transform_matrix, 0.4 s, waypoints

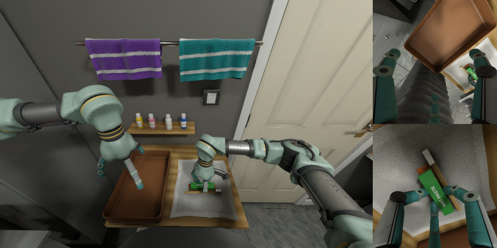R 432 -76 31, -5 0 -100, -51 86 3, 31, tips 0 -22 146, 23 13 147, -19 10 145. L 374 199 230, 0 -1 -100, 96 -27 0, 142, tips 0 82 147, 71 -41 147, -71 -41 147. Base. Head 0 35. Camera 115 1 599, 82 0 -58, 0 -100 0
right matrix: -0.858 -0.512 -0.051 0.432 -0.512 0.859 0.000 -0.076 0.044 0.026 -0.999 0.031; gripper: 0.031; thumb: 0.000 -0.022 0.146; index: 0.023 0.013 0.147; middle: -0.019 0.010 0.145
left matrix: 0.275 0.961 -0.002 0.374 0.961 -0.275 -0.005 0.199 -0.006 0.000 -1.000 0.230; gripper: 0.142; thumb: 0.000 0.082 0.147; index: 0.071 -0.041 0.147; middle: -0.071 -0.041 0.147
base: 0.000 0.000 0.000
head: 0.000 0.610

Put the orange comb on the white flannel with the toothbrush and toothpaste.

right gripper: 0.039; thumb: 0.000 -0.027 0.146; index: 0.027 0.015 0.147; middle: -0.024 0.012 0.145
head: -0.002 0.610
